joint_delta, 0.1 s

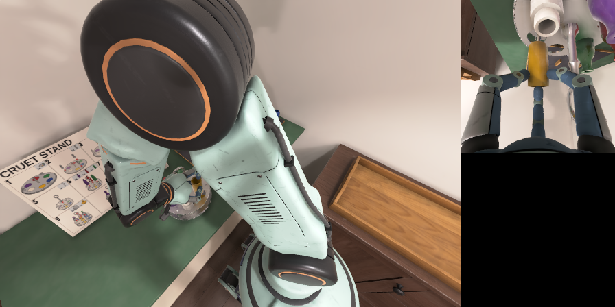R joints -29 16 133 -57 58 96, 317 -2 952, 13 -69 -72, 91 -20 36, 31, tips 0 -24 146, 22 12 146, -18 11 145. Torso joints 261. Base. Camera 23 153 1503, 41 -47 -78, -76 -65 0

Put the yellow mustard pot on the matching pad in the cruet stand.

R496516500490503518485t501517493i482484489m510492495 B500500500
